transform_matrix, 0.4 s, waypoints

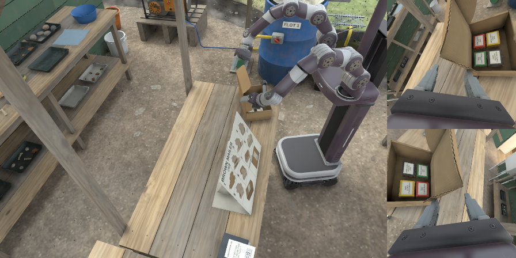R 591 -142 198, 39 63 -67, 84 6 54, 62. L 586 147 198, 40 -63 -67, -84 5 -54, 62. Base. Camera 874 1232 1288, 2 -65 -76, -99 7 -8
right matrix: -0.378 0.839 0.391 0.591 0.776 0.056 0.628 -0.142 0.505 0.541 -0.672 0.198; gripper: 0.062
left matrix: -0.373 -0.839 0.396 0.586 -0.777 0.049 -0.627 0.147 0.507 -0.541 -0.671 0.198; gripper: 0.062
base: 0.000 0.000 0.000

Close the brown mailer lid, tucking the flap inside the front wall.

right matrix: -0.397 0.832 0.388 0.588 0.770 0.071 0.634 -0.118 0.500 0.550 -0.669 0.198
left matrix: -0.387 -0.834 0.393 0.584 -0.774 0.062 -0.630 0.122 0.501 -0.548 -0.670 0.198
